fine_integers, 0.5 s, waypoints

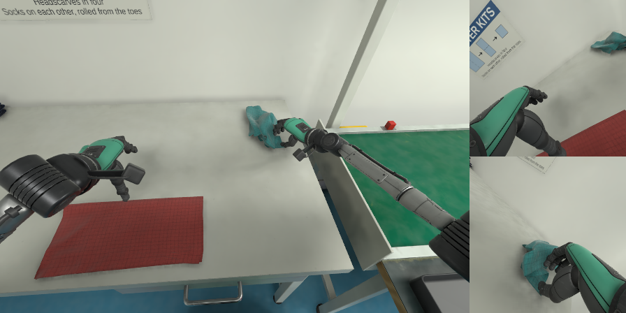R 677 -233 805, 45 21 -87, 79 36 50, 31, tips 15 25 124, 21 71 125, 4 72 125, -13 72 122, -27 74 109. L 456 201 937, 26 0 -96, -96 -1 -26, 96, tips 15 13 123, 21 -106 124, 4 -106 125, -12 -107 122, -28 -104 103. Base. Head -6 41. Camera 127 -8 1319, 68 -7 -73, -10 -100 1
67673,-23304,80526,15030,23552,6354,3107,1467,2542,12383,2100,7141,12527,402,7158,12527,-1264,7192,12202,-2742,7393,10927,45607,20099,93672,-20938,20697,-2847,9600,1511,1268,12285,2079,-10566,12422,400,-10582,12532,-1233,-10677,12178,-2753,-10381,10250,0,0,0,-993,7199

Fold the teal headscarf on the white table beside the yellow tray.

64475,-23694,80343,15030,23592,6330,3969,1448,1718,12490,2098,7157,12530,404,7168,12500,-1267,7187,12205,-2731,7400,10926,45623,20065,93707,-20936,20696,-2841,9600,1494,1213,12295,2085,-10580,12427,398,-10603,12529,-1228,-10698,12172,-2759,-10477,10225,-9,13,-1,-982,7224
